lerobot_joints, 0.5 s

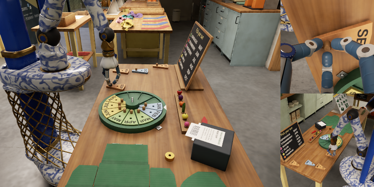R joints -9 20 -4 136 2 23 28, 375 28 34, 1 0 -100, 91 -41 1, 16, tips 0 -16 146, 13 8 146, -14 8 147. Torso joints 504. Base. Camera 824 -860 527, -26 83 -50, 95 30 0
{"j1.pos": -8.5, "j2.pos": 20.4, "j3.pos": -3.5, "j4.pos": 135.9, "j5.pos": 2.3, "j6.pos": 23.4, "j7.pos": 27.5, "grip.pos": 11, "thumb_x.pos": 0.0, "thumb_y.pos": -16.3, "thumb_z.pos": 146.2, "index_x.pos": 13.5, "index_y.pos": 7.9, "index_z.pos": 146.4, "middle_x.pos": -14.1, "middle_y.pos": 8.1, "middle_z.pos": 146.5, "t1.pos": 503.7, "forward.pos": 0.0, "left.pos": 0.0, "turn_left.pos": 0.0}

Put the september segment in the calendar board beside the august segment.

{"j1.pos": -7.6, "j2.pos": 21.0, "j3.pos": -2.9, "j4.pos": 136.1, "j5.pos": 3.2, "j6.pos": 22.5, "j7.pos": 26.9, "grip.pos": 0, "thumb_x.pos": 0.0, "thumb_y.pos": -9.8, "thumb_z.pos": 145.1, "index_x.pos": 6.6, "index_y.pos": 3.6, "index_z.pos": 144.0, "middle_x.pos": -6.3, "middle_y.pos": 3.9, "middle_z.pos": 144.2, "t1.pos": 503.7, "forward.pos": 0.2, "left.pos": -0.1, "turn_left.pos": 0.0}
